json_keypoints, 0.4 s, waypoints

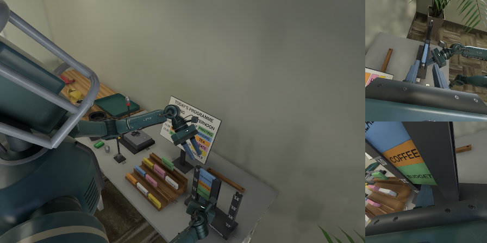R 564 38 79, 58 71 -41, 68 -69 -23, 0. L 551 112 296, 21 -69 -69, -96 -30 0, 34. Base. Camera 135 -445 897, 44 72 -54, 87 -48 6
{"right": {"points": [494.1, -47.1, 127.3, 557.0, 44.5, 81.0, 570.6, 30.7, 76.3]}, "left": {"points": [525.5, 194.8, 379.1, 525.4, 104.3, 295.8, 576.9, 120.3, 295.8]}, "base": [0.0, 0.0, 0.000]}

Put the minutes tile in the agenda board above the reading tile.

{"right": {"points": [493.3, -44.4, 100.9, 556.6, 45.2, 51.0, 570.3, 30.2, 45.9]}, "left": {"points": [489.4, 278.3, 354.2, 487.0, 192.3, 266.4, 538.7, 208.0, 266.3]}, "base": [0.2, 0.7, -0.001]}
